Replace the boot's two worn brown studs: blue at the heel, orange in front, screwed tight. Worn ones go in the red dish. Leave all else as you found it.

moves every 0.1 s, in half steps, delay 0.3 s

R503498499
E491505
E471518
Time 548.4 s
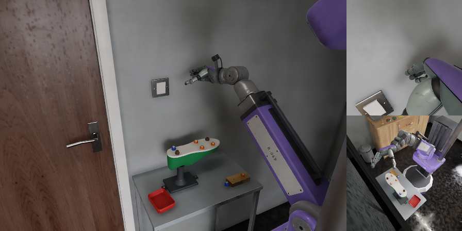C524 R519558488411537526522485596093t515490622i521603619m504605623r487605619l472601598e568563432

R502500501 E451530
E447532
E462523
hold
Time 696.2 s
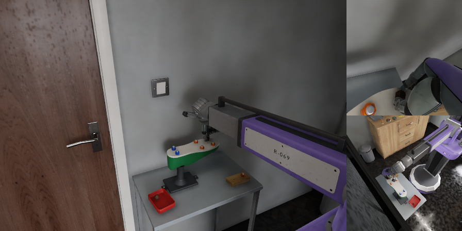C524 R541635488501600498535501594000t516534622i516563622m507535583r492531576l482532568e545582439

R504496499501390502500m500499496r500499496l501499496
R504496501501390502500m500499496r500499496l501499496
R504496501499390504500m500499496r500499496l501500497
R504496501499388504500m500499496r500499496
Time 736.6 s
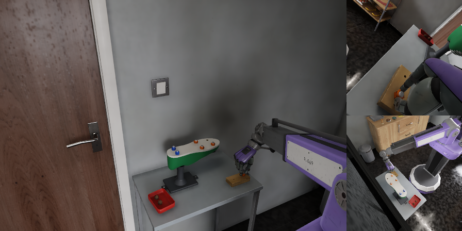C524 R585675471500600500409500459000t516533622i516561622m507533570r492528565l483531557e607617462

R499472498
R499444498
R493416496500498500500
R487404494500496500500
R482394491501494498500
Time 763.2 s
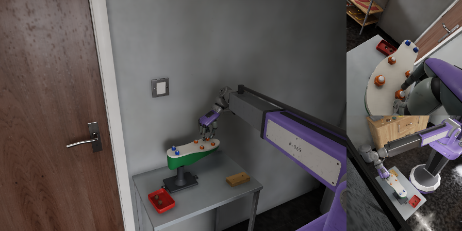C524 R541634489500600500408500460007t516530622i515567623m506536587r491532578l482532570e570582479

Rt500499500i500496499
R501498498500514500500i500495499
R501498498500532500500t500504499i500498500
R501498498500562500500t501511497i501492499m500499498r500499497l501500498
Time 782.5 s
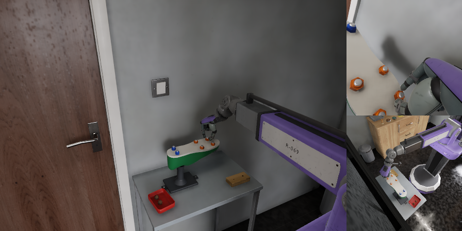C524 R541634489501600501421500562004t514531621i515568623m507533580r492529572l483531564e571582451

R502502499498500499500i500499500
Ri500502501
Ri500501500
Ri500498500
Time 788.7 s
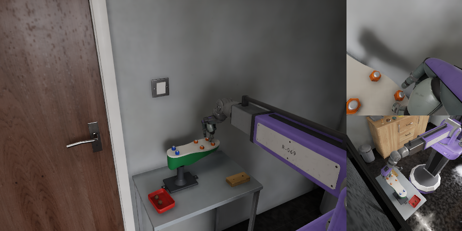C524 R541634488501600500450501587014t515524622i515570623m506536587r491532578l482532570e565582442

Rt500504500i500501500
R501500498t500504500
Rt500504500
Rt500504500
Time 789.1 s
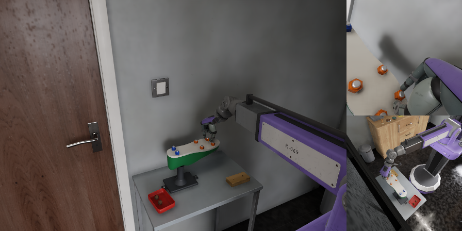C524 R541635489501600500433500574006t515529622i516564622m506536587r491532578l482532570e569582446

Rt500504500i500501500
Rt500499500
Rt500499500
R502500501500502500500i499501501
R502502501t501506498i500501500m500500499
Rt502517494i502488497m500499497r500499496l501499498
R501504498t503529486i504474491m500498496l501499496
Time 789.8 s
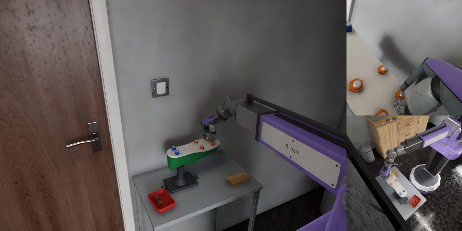C524 R541635489500600500433501574004t515532622i516565622m506536587r491532578l482532570e569582446

R500504500t504535481i505469487m500498496r500499496l502499496
Rm500498496r500499496l502500496
Rt505533482m500498496r500499496l502500496
Ri505470487m500499496r500499496l501499496
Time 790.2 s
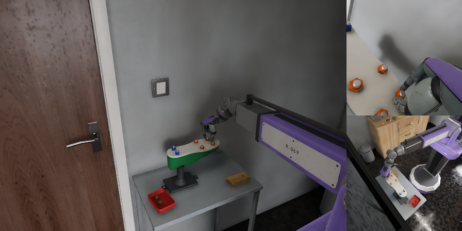C524 R541635488501600500433501575000t515535621i516562622m506535584r491531575l482531567e569583446

Rm500499496r500499496l501499496
Rm501499496r500499496l500499496
Rm501499496r500499496
Rm500499496r500499496l500500498
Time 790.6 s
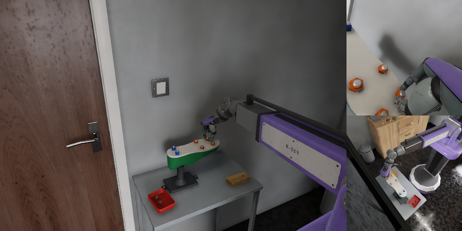C524 R541635488500600500433501575000t516536621i517562622m506533579r492530571l484531562e569583446

R498504499502506501500m500499496r500500496l500501499
R498502499502520501500
R498502501500532500500m500500497r500500497l501501499
R499504502500538500500
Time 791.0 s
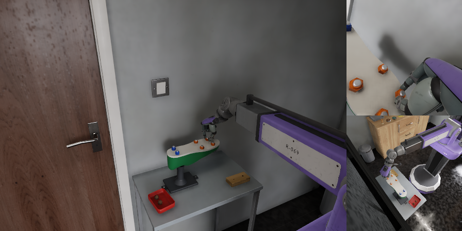C524 R541635488500600500434501575000t516536621i517562622m507532574r492528567l483530558e569583446

R499504502500540500500
R499502502502540501500
R499502502502540501500t509533482m500501499r500500498l500500501
R501502502500540500500
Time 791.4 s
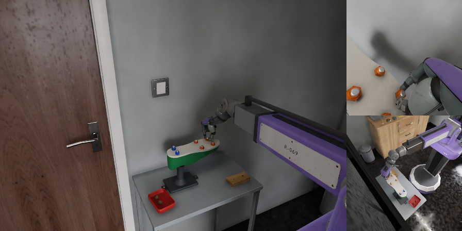C524 R541635488500600500451500587000t513536621i517562622m507532571r492528565l484531556e564583442

R501504502500538500500
R501504502500538500500
R499504502500540500500t510533481
R499504502501540498500
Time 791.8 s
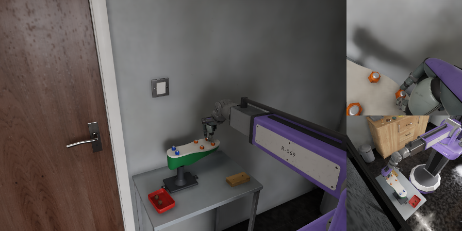C524 R541635488500600499477500597000t512536621i517562622m507532570r492528564l483531556e559583439

R501502502501540498500
R501502502501538498500
R501502502502538501500
R501504502502540501500
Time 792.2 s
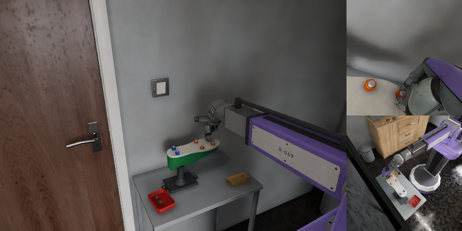C524 R541635488500600499503501600000t513536621i517562622m507533570r492528564l483531556e553583438

R501504502500540500500t510533481
R501504502500538500500
R501500502501532498500t505518492i501484495r500500499
R501494502501518498500t499500500i501500500r500500501l500499500
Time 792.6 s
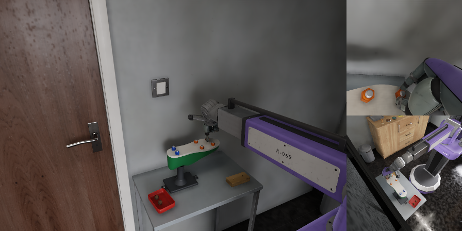C524 R541635488500600500529500596000t513536621i517562622m507533570r492528564l483531556e546583438

R501490502t499500500i501500500r499500500l500500499
R502488501t499500500i501501500r500500499l500501500
Rt500501499i500501500r500500499l500501500
Rt500500499i500502500l500500501
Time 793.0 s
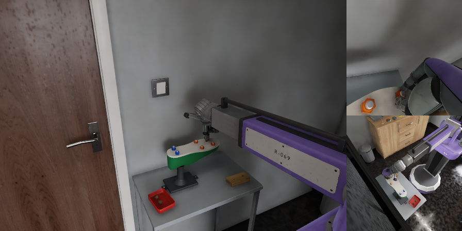C524 R541635488500600500546500589000t514534621i517563622m507533570r492528565l483531556e543582440

Rt500495500i499506501m500500504r500500503l500499504
Rt501491501i499508501m500501510r500499505l500500504
Rt501491501i498507501m499501511r499502508l500500506
R502498499500496500500m500500507r500501506l500501509
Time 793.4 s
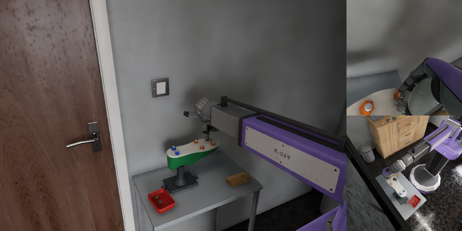C524 R541633489500600500546500589000t513534621i517565622m507533570r492528565l483531556e543581440

R502496499500472500500m500501505r499503507l500501509
R502494501499446502500i500499500m500501503l500501507
R504496499499432502500m500501503
R502498499500428500500i500498500m500501503r500500501
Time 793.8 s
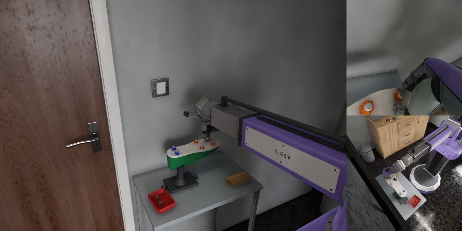C524 R541633489501600500543500590014t514524622i515573623m507533581r492529573l482531565e544581439

R502500499502426501500m500501502l500501502
R502500501501426502500m499502502
R502502499499428502500
R502502499499428502500t501501500i500495499l500500501
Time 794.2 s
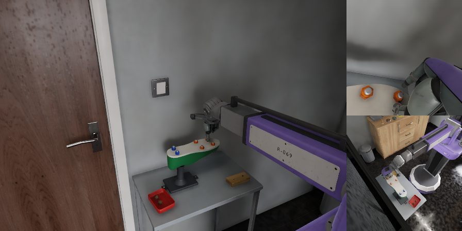C524 R541633489501600499498501600014t514524622i515571623m507534585r491531578l482532569e556581438

R502502501499438502500t501504500i500492499
R502500501501452502500i500494499
R502502501499474502500t500504500i500499500
R502504499t500504500i500501500
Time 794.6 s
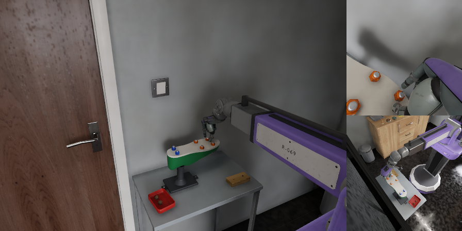C524 R541634488501600500451501587013t515524622i515568623m506536586r491531578l482532570e566582443

Ri500501500
Rt500504500
Rt500504500
Rt500504500i500501500
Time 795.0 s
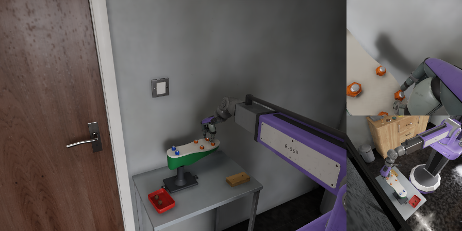C524 R541635489500600500438501578007t515529622i516565622m506536586r491531578l482532570e568582445

Rt500504500
Rt500502500
Rt500499500i499503501
R500502500t501507498i500498500r500500499l501500500
R500504500502502501500t502520492i502484496m501499496r500499496l501500497
R500506500t504533483i505469488m501498496l502499496
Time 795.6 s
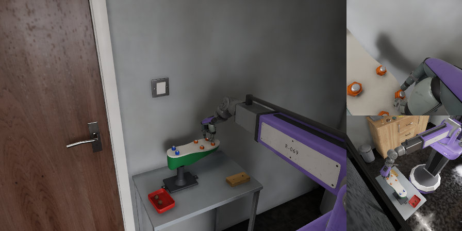C524 R541635489500600499438501579003t515532622i516565622m506536586r491531578l482532570e568582445

R500506500500500500500t506537478i507466484m500498496r500499496
Rm500498496r500499496l502499496
R500506500500500500500t506536479m500498496r500499496l501499496
Rm500499496r500499496l501499496
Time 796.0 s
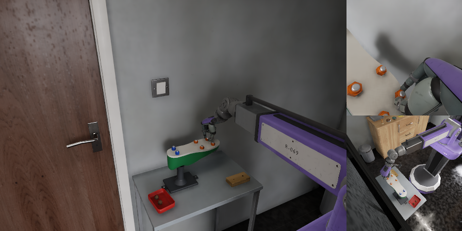C524 R541635488500600500439500579000t515535621i517562622m507535583r491530575l483531567e568583445

R499504502m500499496r500499496l501500496
Rm500499496r500499496l501500497
Rm500499496r500499496l501500497
Rm500499496r500499496l500500498
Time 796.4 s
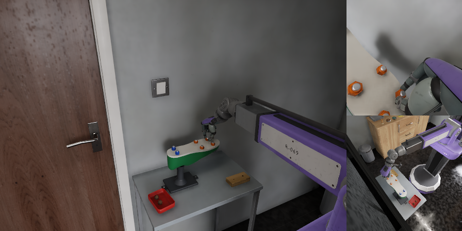C524 R541635488500600500439500579000t515536621i516562622m507533578r492529571l483530562e568583445

R499506502500504500500
R499504502500518500500m500500497r500500497l500501499
R499504502500532500500
R499506502500540500500
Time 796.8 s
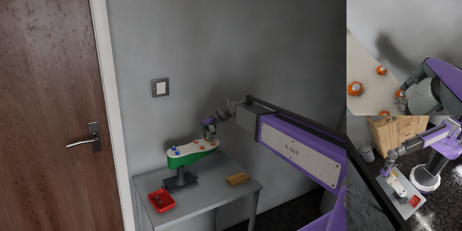C524 R541635488500600500439500579000t515536621i516562622m507532573r492528567l483530558e568583445

R499504502502542501500m500500498r500501498
R499504502502540501500
R501504502500542500500
R501506502501542498500
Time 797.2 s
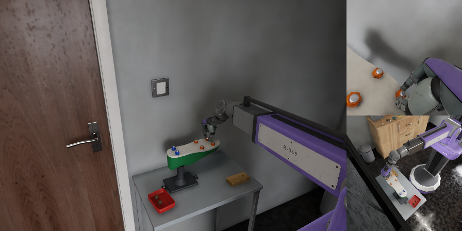C524 R541635488500600499460500592000t513536621i516562622m507532571r492528565l483531557e563583441

R501504502501542498500t511536479r500500498
R501504502500542500500
R503504503500542500500
R503504503501542498500t514536479
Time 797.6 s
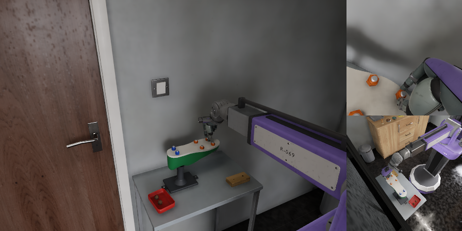C524 R541635488500600500487500599000t510536620i516562622m507532570r492529565l483531557e557583438

R504504501501542498500
R504504501500544500500
R504504501500542500500t516536478i506468485
R506504502501542498500
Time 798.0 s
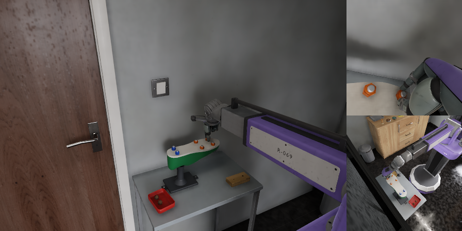C524 R541635488500600499515501599000t509536620i517561622m507532570r492529565l483531557e550583438

R506502502501538498500t512525488i503478492
R504496501500526500500t503506498i501495499r500500499
R506492500500512500500t501500500i500501500r500500501
R506490500t501500500r499500500
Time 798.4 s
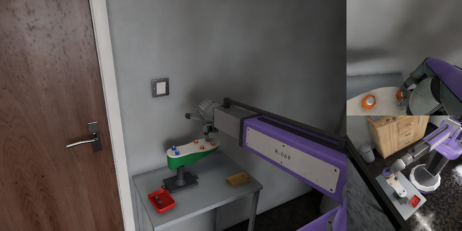C524 R540635489500600500541500591000t508536620i517561622m507532570r492529565l483531557e544583439

R504488499t502500500i499501500r500500499
R502492499500500500500t501500500i499501500r500500499
Rt501496500i499504501m500500501r501500500
Rt503492501i499509501m500500503r500500504l500500502
